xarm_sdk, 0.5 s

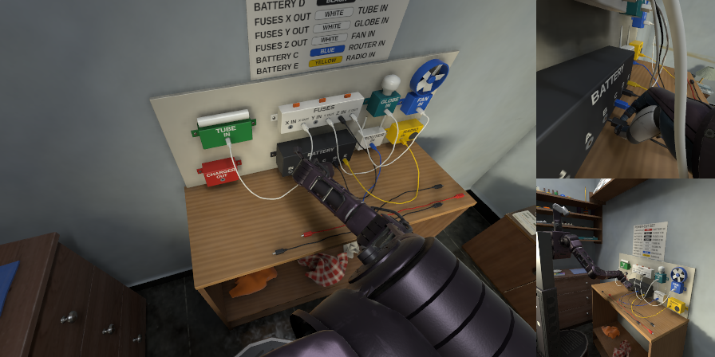R 455 -519 857, 49 -19 -85, -35 -94 1, 2, tips 13 30 104, 13 50 105, 6 38 55, -8 36 49, -18 34 44. Base. Head -37 50. Camera 112 -50 1498, 51 -38 -77, -60 -80 0
arm.set_servo_cartesian([454.7, -519.1, 857.3, 179.6, -32.0, -20.3])
arm.set_gripper_position(19)
arm.move_thumb(13.3, 29.5, 104.1)
arm.move_index(13.3, 50.2, 105.0)
arm.move_middle(5.7, 37.6, 55.0)
arm.move_ring(-8.2, 35.6, 48.7)
arm.move_little(-18.3, 34.2, 44.3)
base.move(0.0, 0.0, 0.0)
head.move(-37.1, 50.4)

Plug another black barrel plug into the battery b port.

arm.set_servo_cartesian([461.8, -522.9, 857.8, 179.6, -32.0, -20.3])
arm.set_gripper_position(0)
arm.move_thumb(14.0, 36.0, 102.7)
arm.move_index(14.3, 42.7, 103.5)
arm.move_middle(5.7, 37.1, 55.6)
arm.move_ring(-8.2, 34.6, 49.7)
arm.move_little(-17.3, 34.2, 45.3)
base.move(-0.1, -0.1, 0.0)
